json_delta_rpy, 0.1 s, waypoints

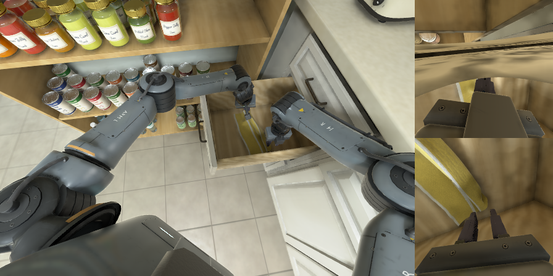R 566 -126 540, 0 -21 -98, 55 -82 18, 30. L 690 65 530, 37 -19 -91, 37 -87 34, 2. Base. Head 31 69. Camera 208 29 1184, 31 19 -93, 52 -85 0

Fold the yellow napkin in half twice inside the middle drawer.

{"right": {"position": {"x": 0.0, "y": -0.4, "z": -0.2}, "rotation": {"roll": -0.4, "pitch": -0.2, "yaw": -0.3}}, "left": {"position": {"x": 0.0, "y": -0.3, "z": 0.1}, "rotation": {"roll": 0.0, "pitch": 0.5, "yaw": 0.4}, "grip": 0.00}, "base": {"forward": 0.0, "left": 0.5, "turn_left": 0.0}}
